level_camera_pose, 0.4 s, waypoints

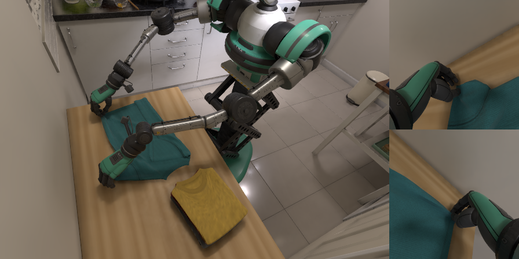R -335 677 623, -10 99 -11, -81 -14 -57, 0, tips 12 47 121, 17 59 126, 4 56 126, -12 50 122, -27 51 110. L -220 680 327, -11 99 -8, 79 14 59, 14, tips 15 -31 125, 21 -61 125, 4 -59 125, -12 -61 122, -28 -62 109. Base. Camera 1485, 8 76 64, 99 -11 0
R416669406490599489419486443000t500500500i500500500m500500500r500500500l500500500 L445670332489599492579514559014t500500500i500500500m500500500r500500500l500500500 B500500500

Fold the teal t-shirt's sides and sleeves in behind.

Rt506523488i503479491m501490495 L445667332489599492579514559029t500507499i500492500m500490500r500491500l500490500
